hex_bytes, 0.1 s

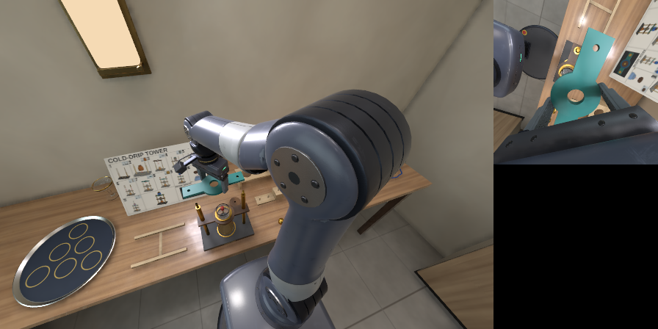R -112 469 365, 0 100 0, -84 0 54, 86. Base. Camera 803, 0 72 69, 100 0 0

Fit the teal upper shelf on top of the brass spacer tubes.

83782E8327FC7FF820515800800800
